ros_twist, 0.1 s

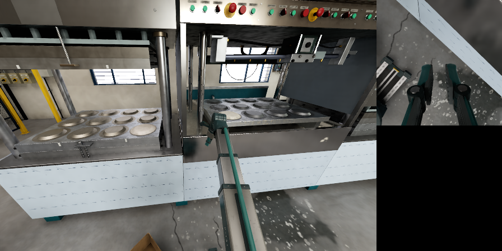R 768 -76 926, 34 11 -93, 68 -72 16, 16. Base. Camera 46 158 1420, 89 -11 -43, -13 -99 0

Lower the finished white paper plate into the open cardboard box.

twist: {linear: {x: 0.104, y: 0.213, z: -0.053}, angular: {x: 0.19, y: -0.43, z: -0.08}}
gripper: {position: 0.016}
cmd_vel: {linear: {x: 0.000, y: 0.000}, angular: {z: 0.00}}
